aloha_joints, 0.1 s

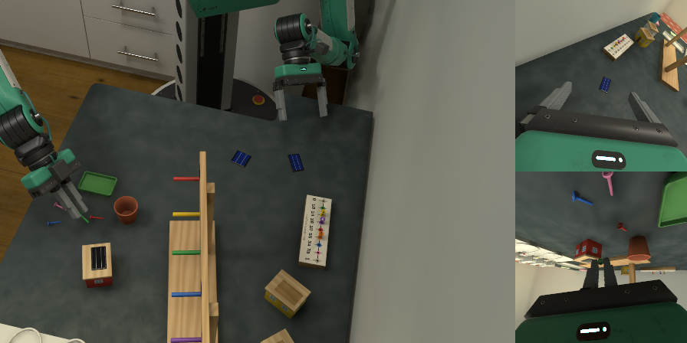R joints 15 95 -38 105 -66 22 -48, 556 -524 85, 67 33 -67, -58 79 -20, 11. L joints 12 13 -49 139 -18 -96 54, 454 49 91, 80 -12 -59, 3 -97 23, 110. Torso joints 547. Camera 1279 -522 1207, -51 29 -81, 37 92 10
[0.216, 0.221, -0.855, 2.427, -0.321, -1.681, 0.936, 1.00, 0.265, 1.653, -0.660, 1.837, -1.146, 0.378, -0.839, 0.10, 0.547]

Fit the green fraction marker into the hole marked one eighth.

[0.217, 0.221, -0.855, 2.427, -0.320, -1.681, 0.936, 1.00, 0.214, 1.703, -0.569, 1.981, -1.530, 0.397, -0.545, 0.00, 0.547]
